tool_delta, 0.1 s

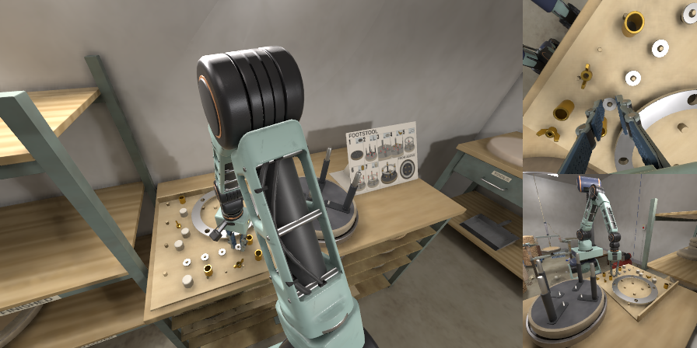R -83 641 418, 2 100 5, -96 0 28, 24. Base. Camera 680, 0 61 79, 100 0 0

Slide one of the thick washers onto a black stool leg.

R491493474500500500476 B500500500
